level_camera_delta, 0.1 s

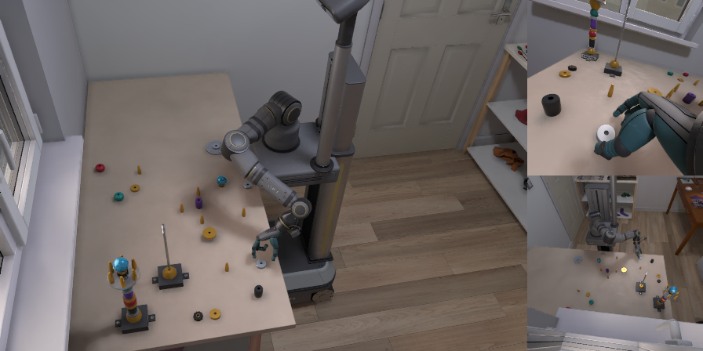R 71 1409 1027, -7 87 -50, -99 0 13, 34, tips 13 7 104, 13 72 105, 5 37 62. Base. Camera 1453, 3 70 71, 100 -5 0

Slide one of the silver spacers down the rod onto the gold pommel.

R503504501500498500501t500499500i500500500m500500500 B500500500
